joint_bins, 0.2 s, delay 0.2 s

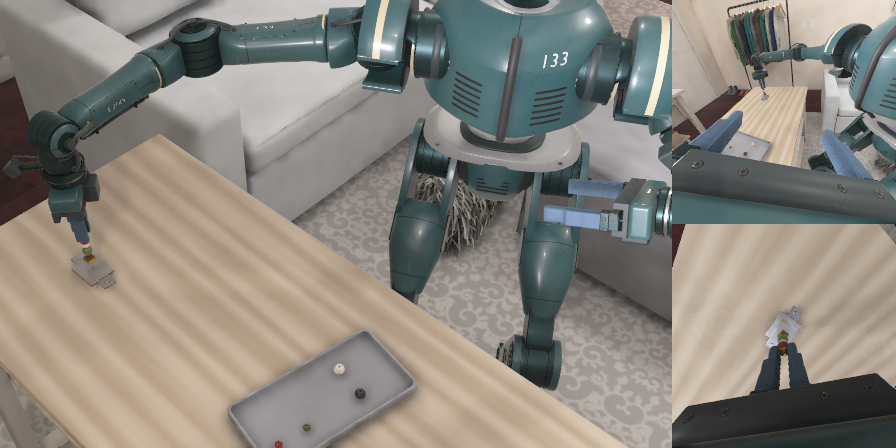R joints 64 79 -63 58 -95 89 47, 390 -662 100, 0 0 -100, -94 -35 0, 12. L joints 43 34 -12 111 -59 87 -57, 377 102 335, -20 -95 -24, -90 28 -33, 110. Torso joints 284. Base. Camera 1274 7 1119, -69 -18 -70, -25 97 0

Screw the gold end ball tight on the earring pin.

126 127 131 128 127 129 207 20 128 128 128 128 128 128 128 255 128 128 128 128
